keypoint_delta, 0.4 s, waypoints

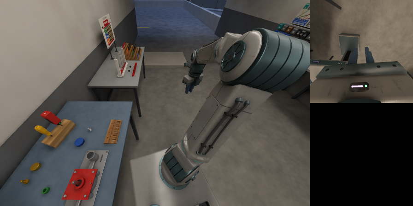R 223 457 510, 0 100 0, 89 0 45, 22. Base. Camera 759, 0 75 66, 100 0 0

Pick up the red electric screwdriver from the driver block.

R499500501 B511500547
